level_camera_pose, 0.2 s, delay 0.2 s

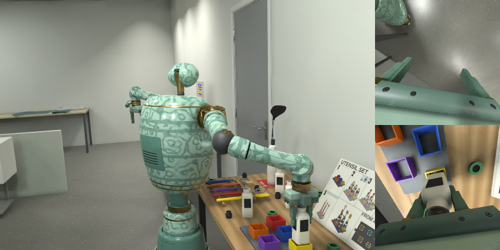R 389 569 1169, 0 100 0, 98 0 18, 50. L -369 355 2355, 0 100 0, -65 0 76, 110. Base. Camera 1502, -1 16 99, 100 5 0
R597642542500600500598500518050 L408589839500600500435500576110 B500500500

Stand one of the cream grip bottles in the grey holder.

R597649543500600500598500518040
